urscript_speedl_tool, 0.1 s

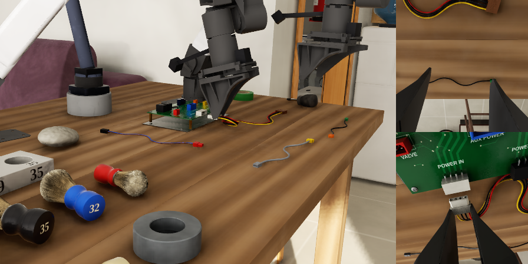R 46 204 916, 25 96 -14, 51 -1 86, 21. L 251 129 1003, -2 100 1, 66 1 75, 75. Camera 239, 1 26 97, 100 -3 0

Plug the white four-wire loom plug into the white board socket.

speedl(in_tool([0.000, 0.000, 0.000, 0.00, 0.00, 0.03]), a=5) # right
rq_move(218) # right
speedl(in_tool([0.000, 0.000, 0.000, 0.00, 0.00, 0.00]), a=5) # left
rq_move(0) # left
